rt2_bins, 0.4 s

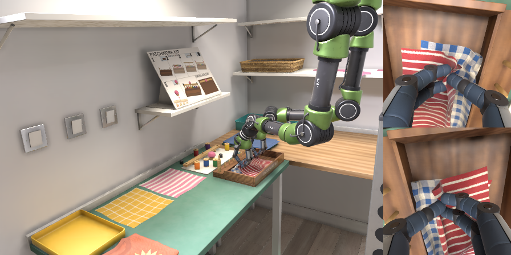R 505 -125 56, 0 0 -100, -100 -1 0, 0, tips 0 -11 141, 12 0 142, -12 -4 144. L 504 43 57, 0 0 -100, 100 2 0, 0, tips 0 7 141, 12 -3 145, -12 -4 140. Base. Camera -180 1299 670, 60 -75 -28, -79 -61 -6

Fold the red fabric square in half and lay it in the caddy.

0 138 128 119 128 128 128 255 128 128 128 128 128 128 128 128 128 138 128 118 128 128 128 255 128 128 128 128 128 128 128 128 128 128 128 128
